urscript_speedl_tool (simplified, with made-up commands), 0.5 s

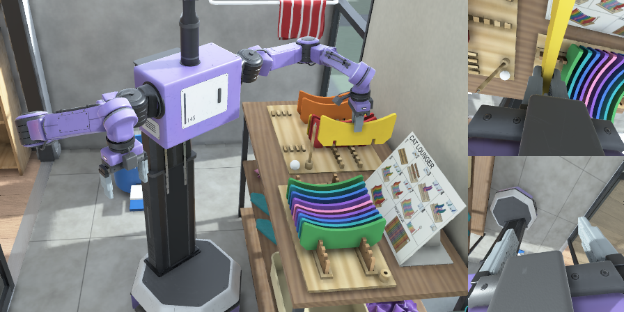R -255 825 996, 0 100 0, -75 0 -67, 94. L 482 942 1502, 11 99 1, 12 0 -99, 15. Base. Camera 1244, 2 59 81, 100 -4 0

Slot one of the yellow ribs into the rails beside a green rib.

right: speedl(in_tool([0.000, 0.000, 0.000, 0.00, 0.00, 0.00]), a=5)
right: rq_move(0)
left: speedl(in_tool([-0.077, 0.220, 0.022, 0.00, 0.00, 0.00]), a=5)
left: rq_move(239)
set_base([0.000, 0.000, 0.000])
